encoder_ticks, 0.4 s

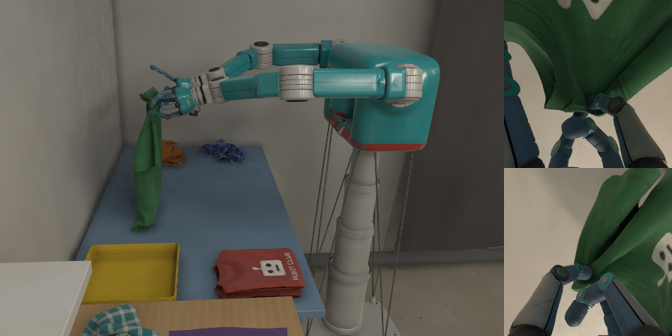R joints 84 30 -83 69 15 -54 2, 743 -117 409, 96 -2 -29, 2 100 0, 0, tips 0 -4 120, -17 0 79, 0 10 124, -98 0 106. L joints 89 28 -90 67 -161 52 -85, 743 89 416, 96 -2 -29, -29 2 -96, 0, tips 0 6 122, 99 0 106, 0 -8 122, 17 0 79. Torso joints 585. Base. Camera 635 1449 786, -14 -91 -38, -99 13 4
3002,2395,1106,2835,2216,1431,2067,0,0,-4,120,-17,0,79,0,10,124,-98,0,106,3064,2365,1027,2809,218,2636,1079,0,0,6,122,99,0,106,0,-8,122,17,0,79,585,0,0,2048

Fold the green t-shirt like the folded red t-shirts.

2982,2462,1091,3044,2229,1305,2110,0,0,2,117,-17,0,80,0,2,120,-98,0,106,3052,2435,1023,3028,236,2771,1116,0,0,2,120,98,0,106,0,1,117,17,0,80,582,0,0,2048
